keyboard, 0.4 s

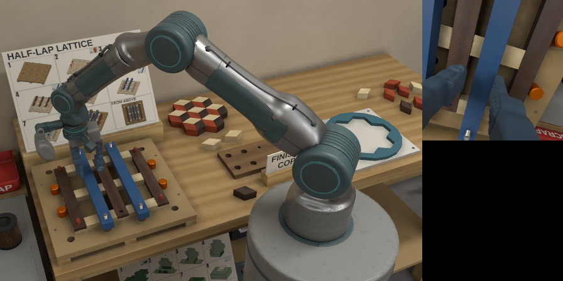R -338 984 1139, 0 100 -1, -91 0 -42, 37. Base. Camera 1077, 1 60 80, 100 -2 0

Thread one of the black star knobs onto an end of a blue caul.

> d79 r27 w32 q14 z11
